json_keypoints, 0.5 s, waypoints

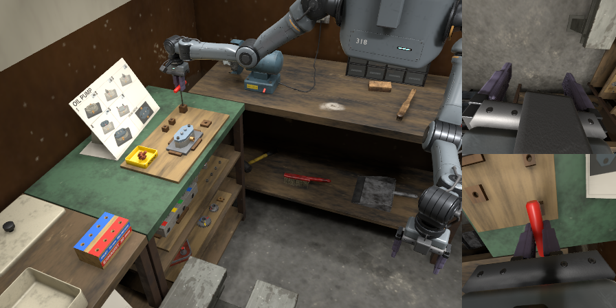R 112 -861 151, 0 0 -100, 14 -99 0, 18. L 579 276 162, 0 0 -100, 0 -100 0, 94. Base. Camera 1337 219 1044, -65 -43 -63, -52 85 -5
{"right": {"points": [111.9, -860.2, 271.2, 109.1, -841.9, 151.2, 114.3, -879.1, 151.3]}, "left": {"points": [579.0, 276.1, 282.1, 579.0, 219.1, 162.1, 579.0, 333.1, 162.1]}, "base": [0.0, 0.0, 0.000]}

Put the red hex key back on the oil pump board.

{"right": {"points": [112.0, -860.1, 246.1, 110.3, -850.4, 126.0, 113.2, -870.5, 126.1]}, "left": {"points": [578.9, 276.0, 282.1, 578.9, 219.0, 162.1, 578.9, 333.0, 162.1]}, "base": [0.1, 0.0, 0.000]}
